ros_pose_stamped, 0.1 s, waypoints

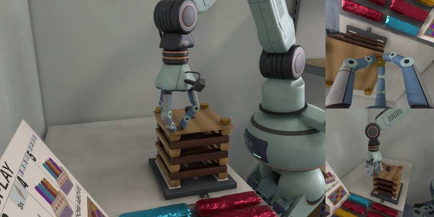R 434 226 194, 0 0 -100, 98 -22 0, 21, tips 0 -18 146, 19 5 146, -12 13 146. Base. Camera 637 850 444, -25 -92 -31, -96 27 0
pose: {position: {x: 0.4338, y: 0.2255, z: 0.1939}, orientation: {x: 0.781, y: 0.625, z: -0.002, w: 0.001}}
gripper: {position: 0.0207}
thumb: {thumb_x: 0.0000, thumb_y: -0.0182, thumb_z: 0.1457}
index: {index_x: 0.0186, index_y: 0.0053, index_z: 0.1456}
middle: {middle_x: -0.0121, middle_y: 0.0126, middle_z: 0.1457}
base: {forward: 0.0000, left: 0.0000, turn_left: 0.000}

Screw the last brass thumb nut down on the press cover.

pose: {position: {x: 0.4343, y: 0.2269, z: 0.1955}, orientation: {x: 0.922, y: 0.386, z: 0.001, w: -0.001}}
gripper: {position: 0.0043}
thumb: {thumb_x: 0.0000, thumb_y: 0.0031, thumb_z: 0.1338}
index: {index_x: -0.0132, index_y: 0.0000, index_z: 0.1272}
middle: {middle_x: 0.0074, middle_y: -0.0134, middle_z: 0.1271}
base: {forward: 0.0003, left: -0.0002, turn_left: 0.000}
